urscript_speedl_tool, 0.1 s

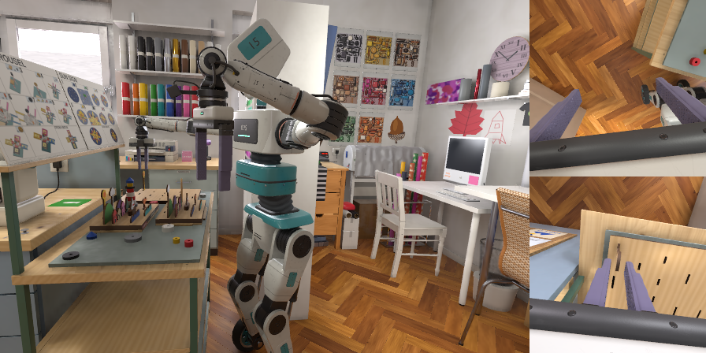R -685 253 1639, 0 100 0, 99 0 15, 24. L -119 127 670, 0 100 0, -53 0 85, 128. Base. Camera 416, 1 17 99, 100 -4 0

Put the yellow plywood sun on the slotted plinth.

speedl(in_tool([-0.002, 0.000, 0.115, 0.00, 0.00, 0.00]), a=5) # right
rq_move(208) # right
speedl(in_tool([0.000, 0.000, 0.000, 0.00, 0.00, 0.00]), a=5) # left
rq_move(0) # left
set_base([0.000, 0.000, 0.00])
